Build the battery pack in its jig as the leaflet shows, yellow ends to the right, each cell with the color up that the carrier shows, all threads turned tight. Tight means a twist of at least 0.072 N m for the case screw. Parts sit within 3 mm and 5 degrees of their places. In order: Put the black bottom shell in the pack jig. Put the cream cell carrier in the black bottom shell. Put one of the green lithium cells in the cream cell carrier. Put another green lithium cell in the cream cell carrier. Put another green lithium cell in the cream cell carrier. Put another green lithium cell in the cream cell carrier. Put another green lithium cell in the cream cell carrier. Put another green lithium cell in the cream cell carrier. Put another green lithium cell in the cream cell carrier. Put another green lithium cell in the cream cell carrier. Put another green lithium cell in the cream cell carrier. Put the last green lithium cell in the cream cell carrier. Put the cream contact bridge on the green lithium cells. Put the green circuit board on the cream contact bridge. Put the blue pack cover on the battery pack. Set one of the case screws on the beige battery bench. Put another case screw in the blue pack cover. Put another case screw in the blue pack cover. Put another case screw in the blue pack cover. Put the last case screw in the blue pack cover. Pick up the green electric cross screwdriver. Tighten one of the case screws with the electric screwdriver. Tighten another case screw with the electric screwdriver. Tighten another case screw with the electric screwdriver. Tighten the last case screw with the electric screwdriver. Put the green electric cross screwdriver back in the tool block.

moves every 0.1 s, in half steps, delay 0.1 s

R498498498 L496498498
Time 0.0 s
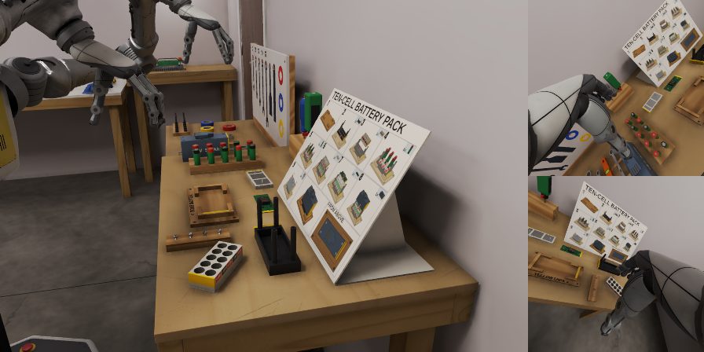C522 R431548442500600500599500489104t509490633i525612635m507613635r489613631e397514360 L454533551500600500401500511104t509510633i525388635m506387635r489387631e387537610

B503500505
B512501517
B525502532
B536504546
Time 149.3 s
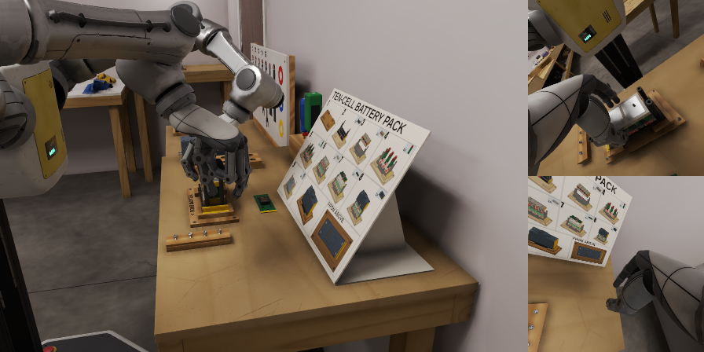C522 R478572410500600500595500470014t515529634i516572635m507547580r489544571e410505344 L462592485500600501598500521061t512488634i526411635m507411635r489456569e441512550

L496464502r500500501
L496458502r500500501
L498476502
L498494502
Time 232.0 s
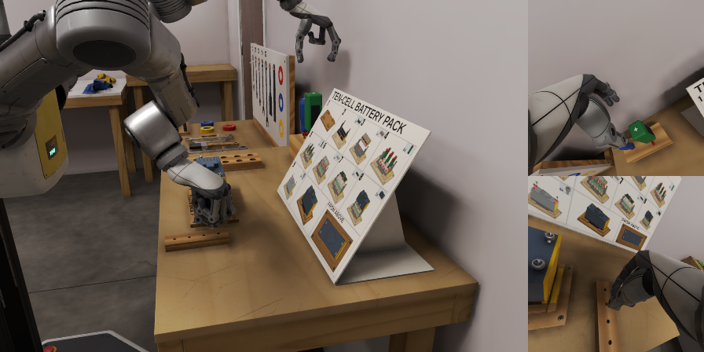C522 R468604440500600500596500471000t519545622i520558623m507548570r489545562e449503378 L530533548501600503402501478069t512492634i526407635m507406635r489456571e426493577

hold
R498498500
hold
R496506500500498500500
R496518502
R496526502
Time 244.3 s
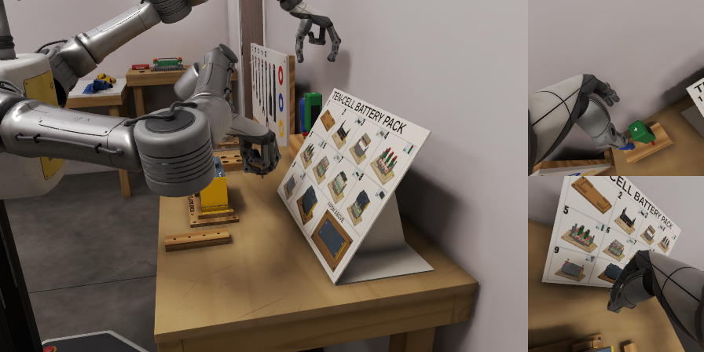C522 R489586472511599493595488472000t518541622i519558624m507547576r489544567e466542396 L530533548500600503402501478069t512492634i526407635m507406635r489456571e426494577

R427472567464504506500e522354645
R437478555470504507500e502376630
R452484542478504507500e491414602
R471492523488502503500e494458556
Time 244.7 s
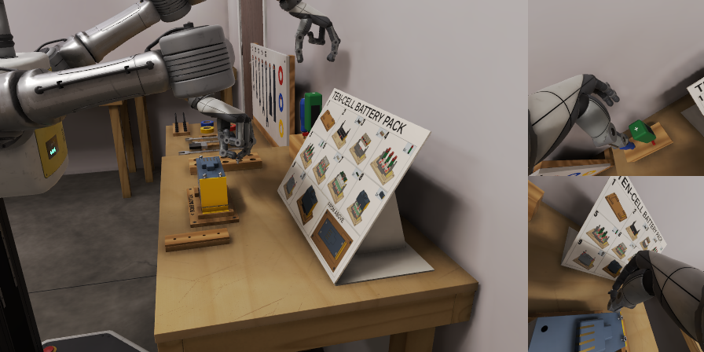C522 R477582482508596473595484473000t518541622i519558624m507547576r489544567e469521418 L530533548501600503402501478069t512492634i526407635m507406635r489456571e426493577

Re497488520
hold
hold
hold
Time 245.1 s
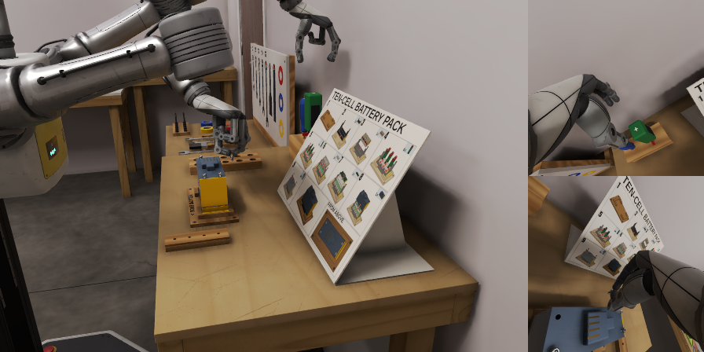C522 R475581483507595469595484473000t518541622i519558624m507547576r489544567e468515426 L530533548500600503402501478069t512492634i526407635m507406635r489456571e426493577

hold
R483500521e495482530
R466502545e487462565
R453504566e476448595
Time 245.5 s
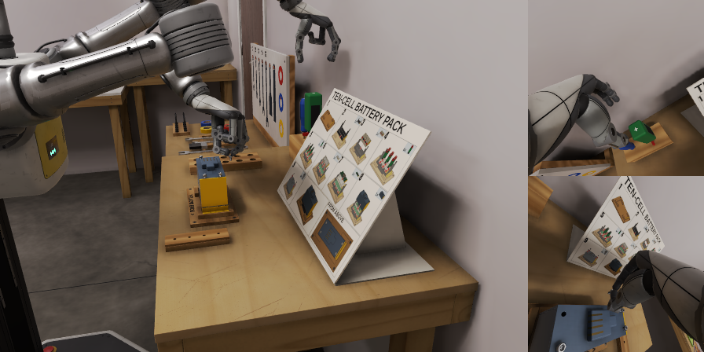C522 R473582486507595470595485473000t518541622i519558624m507547576r489544567e467513428 L530533547500600503402501478069t512492634i526407635m507406635r489456571e426493577

R447504574e467446605
R451504566e466456593
R462502548502500498500e469468571
R479502525e482484537
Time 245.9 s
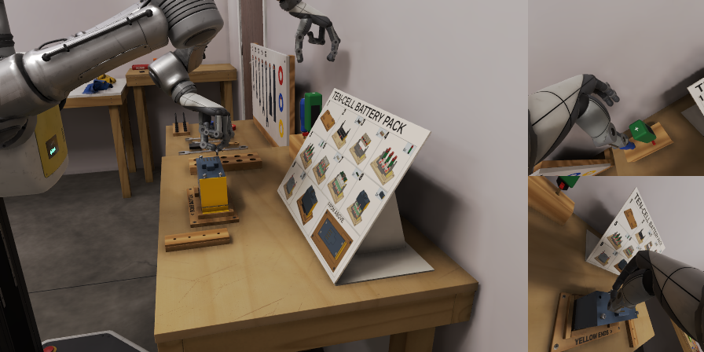C522 R463583500507595469595484473000t518541622i519558624m507547576r489544567e461502448 L530533548501600503402501478069t512492634i526407635m507406635r489456571e426493577

Rt499502499m500500499r500501499
hold
Rt499502499
Rt499502499
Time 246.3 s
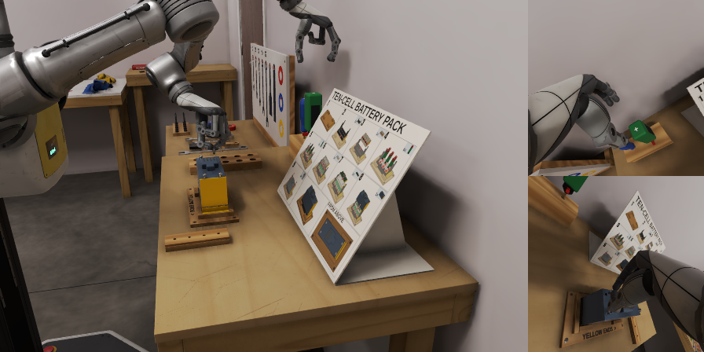C522 R462583502508595470595484473000t518541622i519558624m507547575r489545566e459500453 L530533548501600503402501478069t512492634i526407635m507406635r489456571e426493577

Rt499502499
R498498496t499502499
R500498496t499502499
R500498496t499502499
